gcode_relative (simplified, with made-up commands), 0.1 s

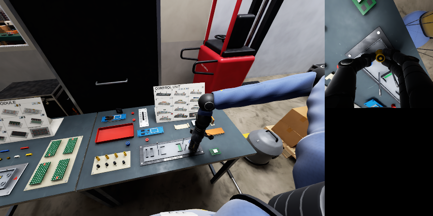R 497 -313 43, -3 2 -100, -76 65 4, 13, tips 0 -18 176, 15 18 178, -15 17 178. Base. Head -12 43. Camera 136 -24 778, 72 -14 -68, -20 -98 0

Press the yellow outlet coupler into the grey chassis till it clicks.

G91 G1 X0.1 Y0.1 Z-1.8 A0.0 B0.0 C0.0 S0.0
M100 (thumb) 0.0 2.6 -1.5
M100 (index) 0.0 -2.8 -1.4
M100 (middle) 0.0 -2.8 -1.4
